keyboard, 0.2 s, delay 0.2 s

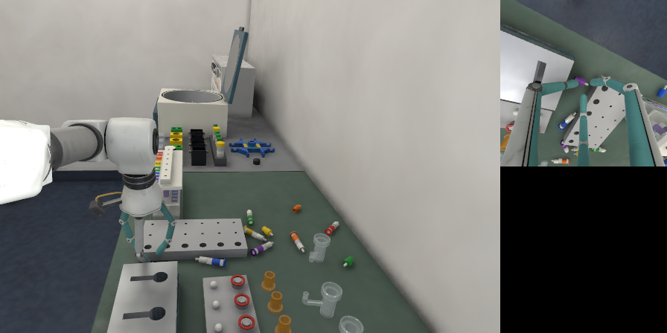R -189 491 584, -1 99 16, -8 -16 98, 30, tips 0 -19 199, 19 11 200, -19 11 200. Base. Camera 541, 3 40 91, 100 -8 0

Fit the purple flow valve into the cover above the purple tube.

> r4 w3 k8 z13 index -1 0 0
